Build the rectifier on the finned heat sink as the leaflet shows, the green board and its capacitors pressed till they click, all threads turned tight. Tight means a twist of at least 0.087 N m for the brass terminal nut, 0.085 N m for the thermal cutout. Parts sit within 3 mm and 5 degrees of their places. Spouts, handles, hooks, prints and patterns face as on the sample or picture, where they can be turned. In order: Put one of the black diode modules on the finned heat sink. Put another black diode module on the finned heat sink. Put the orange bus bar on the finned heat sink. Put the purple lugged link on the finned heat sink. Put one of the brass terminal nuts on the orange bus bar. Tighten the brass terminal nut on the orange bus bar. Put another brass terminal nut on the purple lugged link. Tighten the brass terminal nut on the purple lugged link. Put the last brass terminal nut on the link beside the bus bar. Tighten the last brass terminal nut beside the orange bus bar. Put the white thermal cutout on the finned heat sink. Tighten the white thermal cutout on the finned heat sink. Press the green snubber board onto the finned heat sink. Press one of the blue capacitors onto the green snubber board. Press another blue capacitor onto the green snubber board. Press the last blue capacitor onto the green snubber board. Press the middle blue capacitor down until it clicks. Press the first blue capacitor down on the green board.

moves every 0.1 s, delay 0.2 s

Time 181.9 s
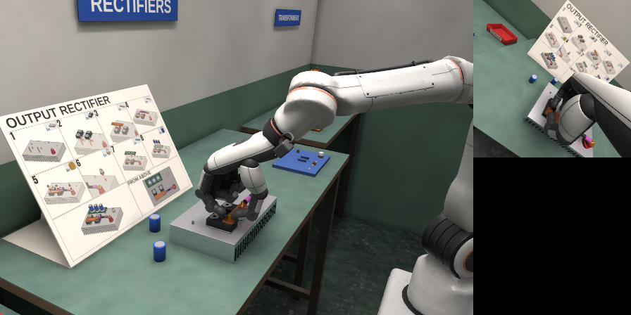C520 R502599428501600501405501532002t524549655i525584657m509561605r486558590l469557582e634529447

R500498502499479501500l501499501
R501499501499479501500
R501499501499479501500
R501499501499480500500
R500499501499479500500t501499500i500501500
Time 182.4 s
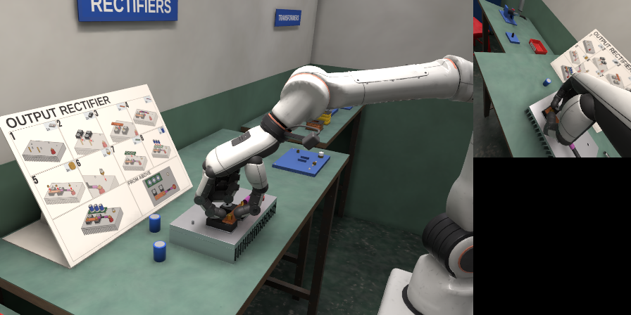C520 R502599428500600501401500488002t524549655i525584657m509561605r486557594l470556584e637529447

R500499501499479500500
R500499501499478500500t500499500
R500499501499479500500
R501499501499481499500
R501499501499485499500
